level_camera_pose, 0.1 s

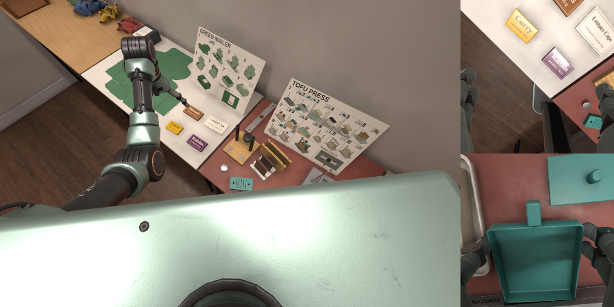R 355 785 9, -12 98 -13, -74 0 67, 96, tips 0 -59 145, 12 55 147, -12 55 147. L -254 567 454, 0 100 0, 99 0 11, 126, tips 0 75 145, 12 -74 147, -12 -74 147. Base. Camera 832, 0 92 39, 100 0 0
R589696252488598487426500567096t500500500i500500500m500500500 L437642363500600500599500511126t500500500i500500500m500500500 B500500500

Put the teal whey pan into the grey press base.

R589697252491599491425500566081t500510500i500492501m500492501
